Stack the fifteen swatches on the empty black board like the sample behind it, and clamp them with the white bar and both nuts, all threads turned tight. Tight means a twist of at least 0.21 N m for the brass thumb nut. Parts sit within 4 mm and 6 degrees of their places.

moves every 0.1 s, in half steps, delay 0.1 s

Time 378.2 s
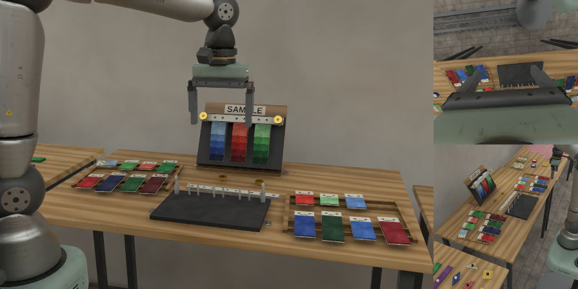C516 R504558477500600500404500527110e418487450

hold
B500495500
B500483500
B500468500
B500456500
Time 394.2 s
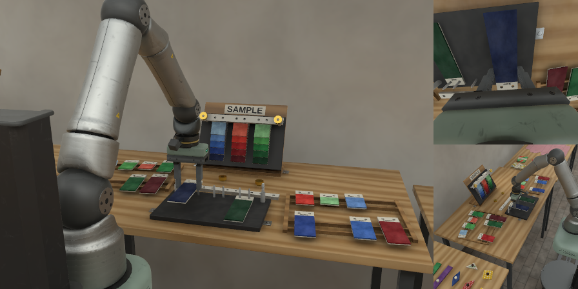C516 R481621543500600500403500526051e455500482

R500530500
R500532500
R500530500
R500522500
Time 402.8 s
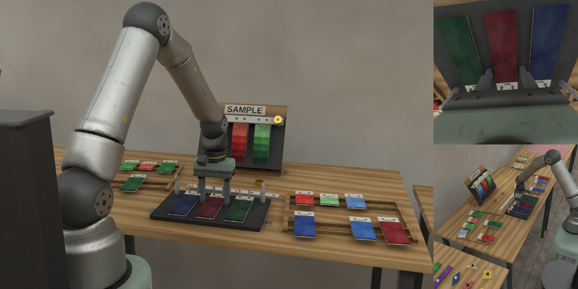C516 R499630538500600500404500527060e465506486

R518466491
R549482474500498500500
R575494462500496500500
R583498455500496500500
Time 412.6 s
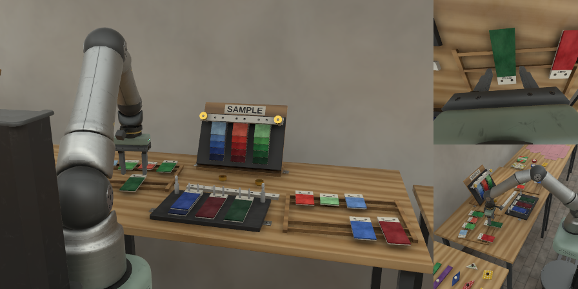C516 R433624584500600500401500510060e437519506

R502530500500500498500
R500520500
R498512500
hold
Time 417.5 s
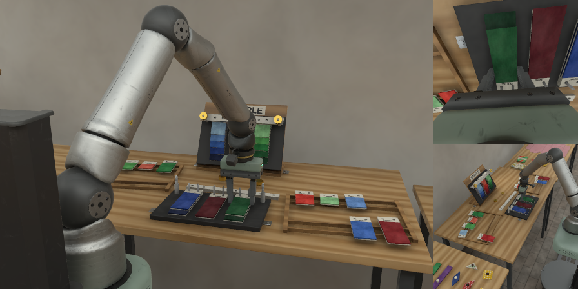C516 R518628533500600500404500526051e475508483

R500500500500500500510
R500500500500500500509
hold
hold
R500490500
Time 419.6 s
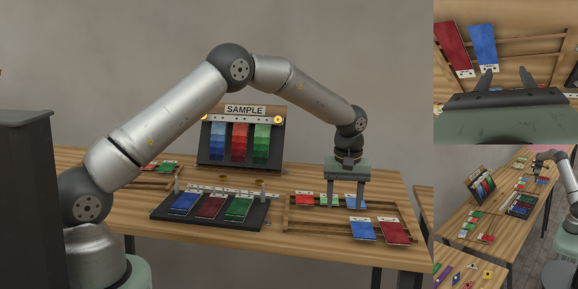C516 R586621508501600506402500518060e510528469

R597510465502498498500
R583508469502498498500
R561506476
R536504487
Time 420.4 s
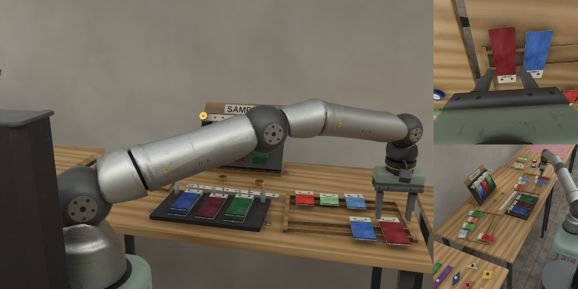C516 R612624498501600507401500516060e526557464

R502532502
R500532500
R500520502
R500510500
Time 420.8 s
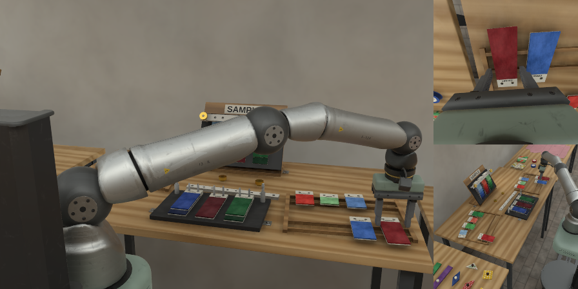C516 R612629498502600508401500515060e526558464

hold
R500500500
R500500500500500500486
hold
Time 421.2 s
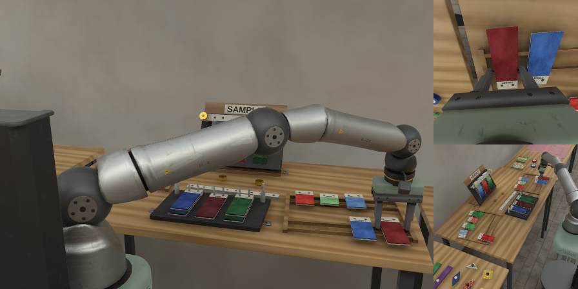C516 R612631498502600508401500515060e526558464

hold
hold
R500496500
R500478500
R494460502
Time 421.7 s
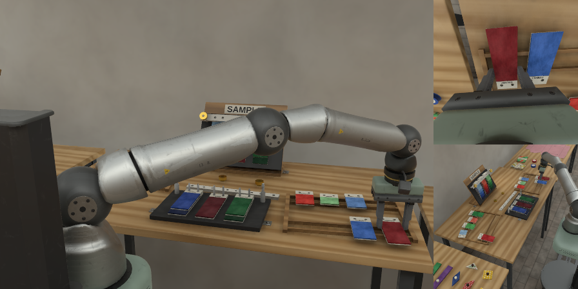C516 R612630498502600508401500515051e526558464

R466464513
R437478524500502500500
R417482531
R407482533
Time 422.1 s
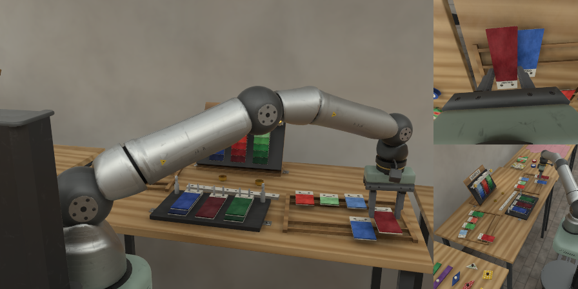C516 R605624501502600508401501516051e521544465

R399482537498502502500
R397482537498504502500
R399482537500504502500e433430518
R399480535
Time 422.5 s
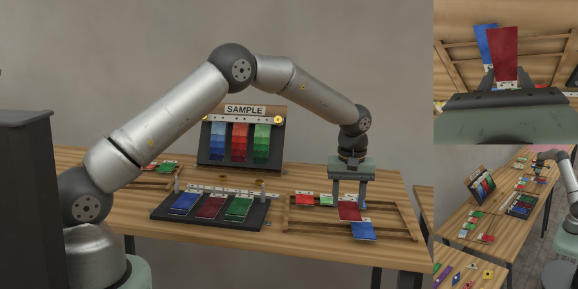C516 R583620509502600508402501518051e507524468

R397482537500502500500
R399484537500504500500
R399488537
R397492537498504502500
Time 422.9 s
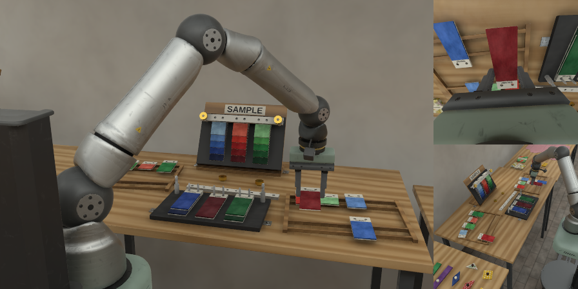C516 R560616517503600508402501520051e492511471

R397496537
R399498539500502500500
R399500537500504500500
R397500537
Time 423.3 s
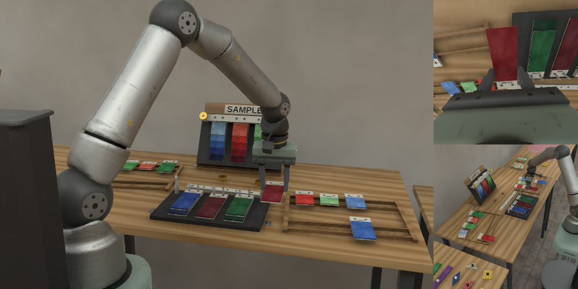C516 R537615525503600508403501523051e479504472

R397504539500502502500
R397508537500502502500
R405512535500502500500
R417516531
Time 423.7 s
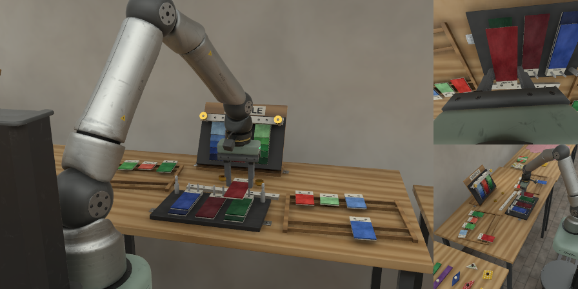C516 R514615533503600508403501525051e468500474

R439514522
R466510513
R486504506
R494502502
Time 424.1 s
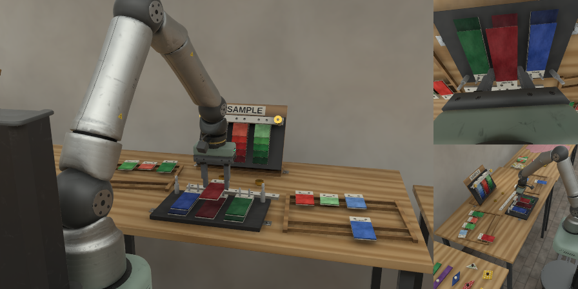C516 R500618538503600508403501525051e463499477

hold
hold
R500500502
hold
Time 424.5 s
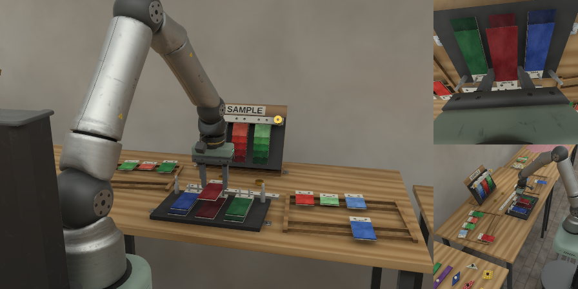C516 R499619538503600508403501525051e463499477

R500500500
R502502500
R502508502500502502500
R502514502
R500516500
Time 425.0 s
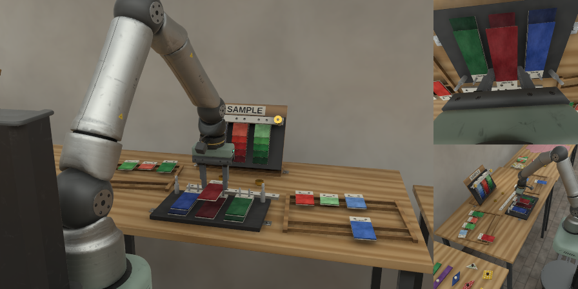C516 R500619538502600508403500526051e463500478

R500518500
R500522500
R500526500
R500526500
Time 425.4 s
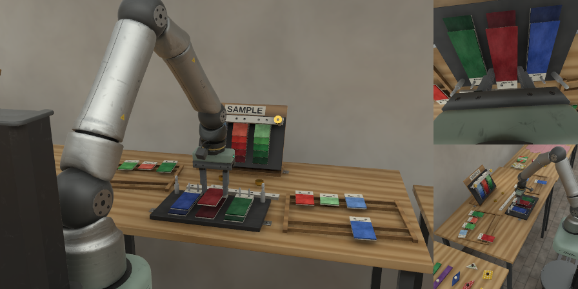C516 R500624539502600508404500526051e465501480

R500522500
R500514500
hold
hold
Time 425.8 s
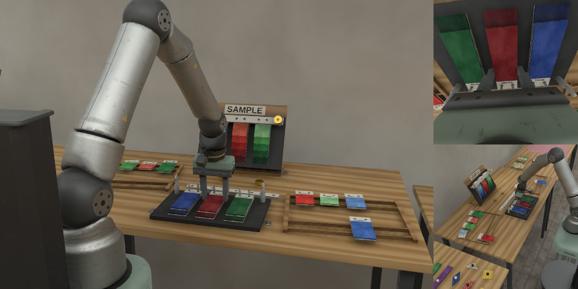C516 R500628539502600508404500526051e466503482

R500504500500500500510
R500502500500500500509
hold
R500500500
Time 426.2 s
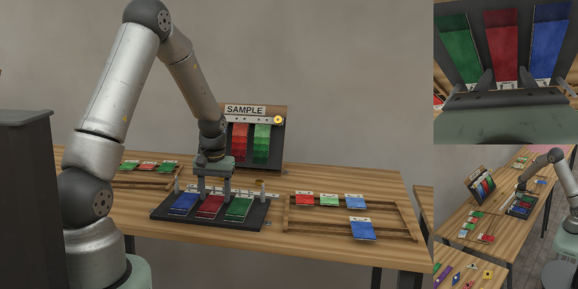C516 R500628539502600508404500526060e466503482

R500490500
R500470500
R492454516
R477450547502498500500
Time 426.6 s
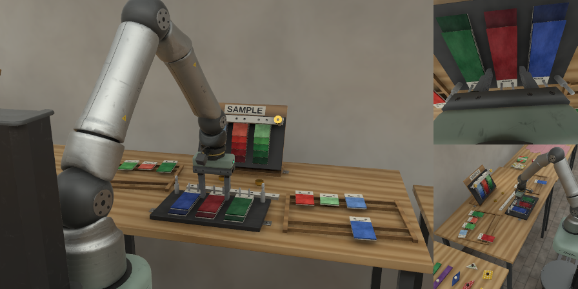C516 R500625539502600508404500526060e465502481

R462462571500496500500
R457478585500496500500
R455492591
R453498591502496500500
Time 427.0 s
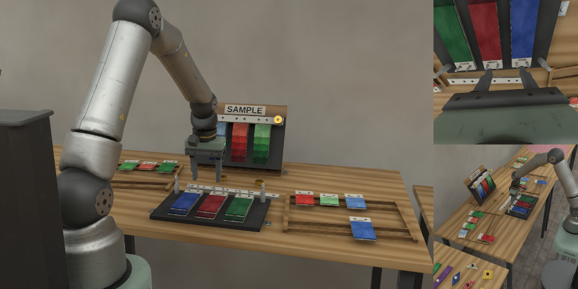C516 R492617553502600508403500524060e460502484

R453502591
R453504591500496500500
R453506593500494500500
R453506593502494500500
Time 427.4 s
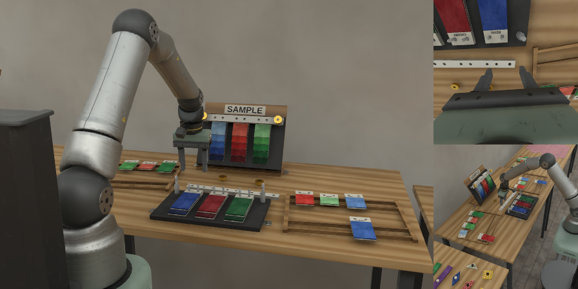C516 R482617573502600508402500521060e457510495

R453510591502496500500
R453514590502496500500
R455516589502496500500
R455516591502496500500
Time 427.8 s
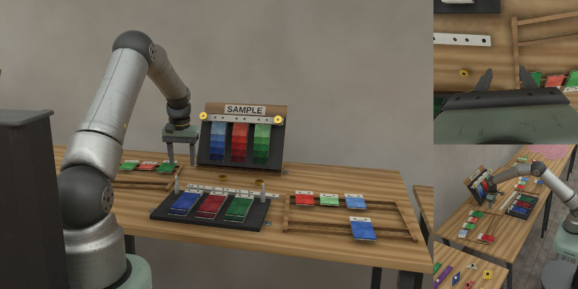C516 R471619593502600509402500518060e453522508

R455516589502496500500
R455516589502496500500
R462512575
R474508555
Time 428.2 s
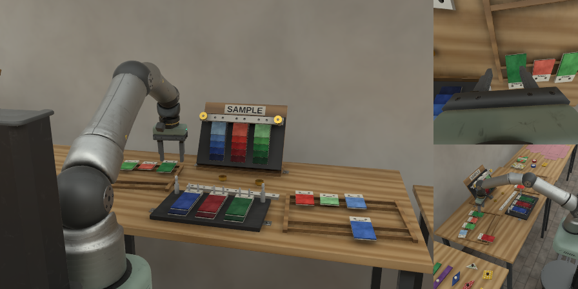C516 R460623613501600509401500515060e449542521

R487502532
R494502514
hold
hold
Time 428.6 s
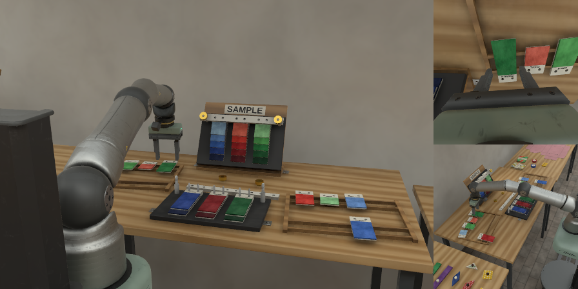C516 R456624621501600510401500515060e447556526

hold
R500516500500498500500
R500530500
R500532502500498500500
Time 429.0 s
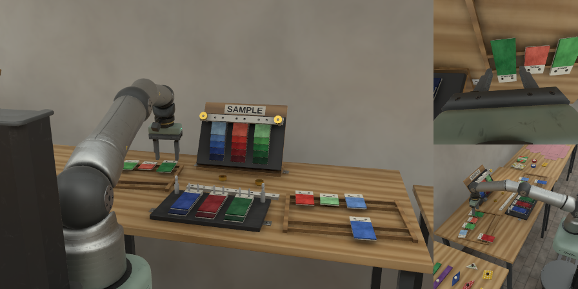C516 R456625621501599510401500514060e447557526

R500520502
R500510500
hold
R500500500
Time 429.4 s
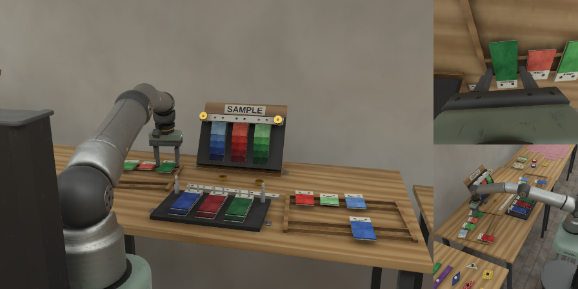C516 R456631621501599510401500513060e447559526

R500500500500500500486
hold
hold
hold
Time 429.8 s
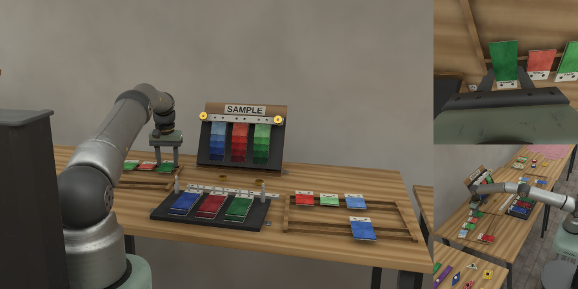C516 R456631621501599510401500513051e447559526

R500498500
R500478500
R504460496
R521464471
R540478443500502500500
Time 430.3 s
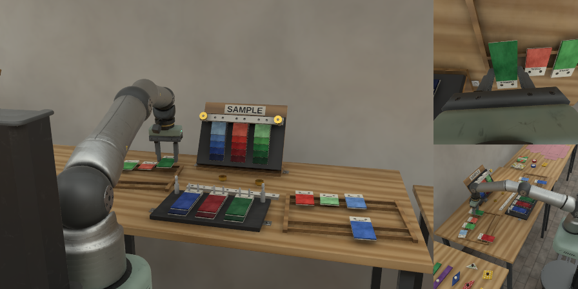C516 R457625620501599510401500513051e447556526

R554482424
R557484414500504500500
R561484410
R561482410498504500500
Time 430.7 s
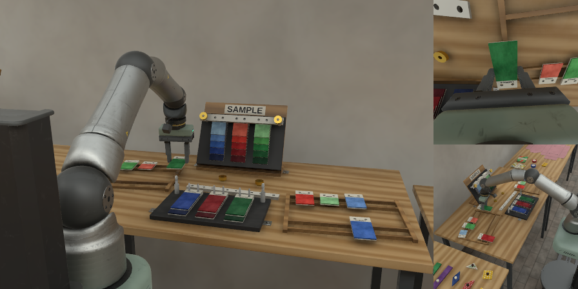C516 R469621603501599511401500515051e452533515

R561484410498504500500
R561484410498504500500
R561486410498504500500
R561492410498506500500
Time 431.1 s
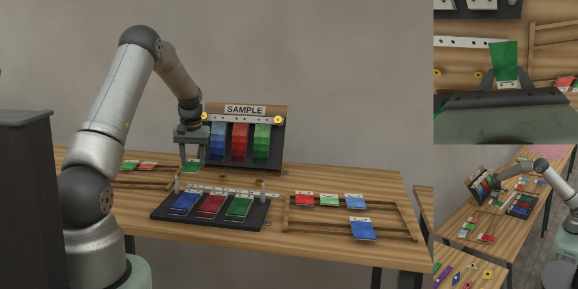C516 R483618583502599511402500518051e458518503

R563496410500506500500
R563498412500504500500
R563502412498504500500
R561504410498504500500
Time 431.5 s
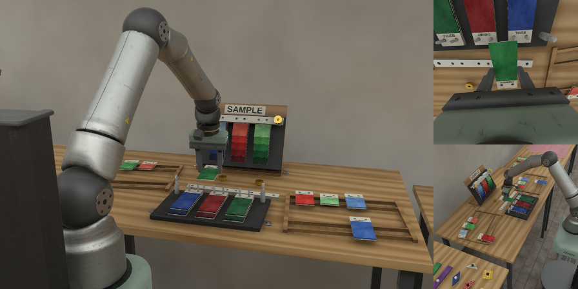C516 R497617564502599510402500522051e464508491

R561504410500504500500
R561504410500504500500
R558504418
R552502428500502500500
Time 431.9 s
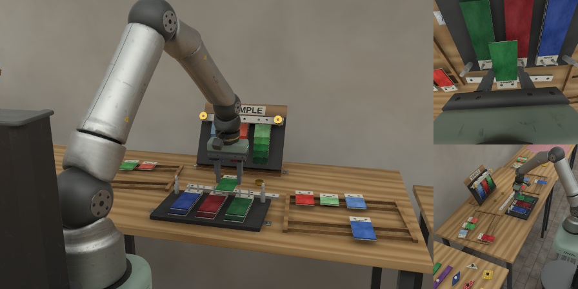C516 R511618544502599510403500525051e469503481

R536502447
R521502469498502498500
R510500488
hold
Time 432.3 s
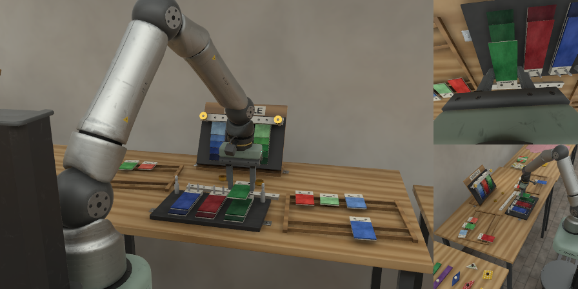C516 R518618534503599510403500526051e472502475

hold
R500502500
hold
R500500500
hold
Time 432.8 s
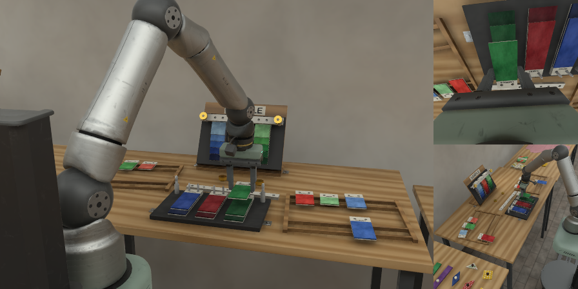C516 R519618534503599510403501526051e472502475

R500504500
R498510500500500502500
R498514500
R500516502
R500522500
